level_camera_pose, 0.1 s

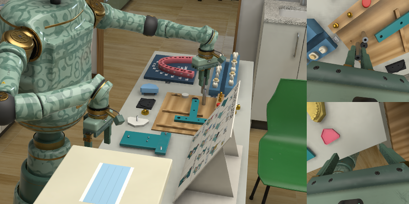R -138 853 1401, 0 100 0, -40 0 -92, 110. L 255 877 2017, 1 100 0, -84 1 -55, 15. Base. Camera 974, 2 44 90, 100 -4 0
R466713600500600500460500408110 L564719754501600500416501445015 B500500500

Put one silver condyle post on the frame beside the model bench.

L554715742500600500417500444000
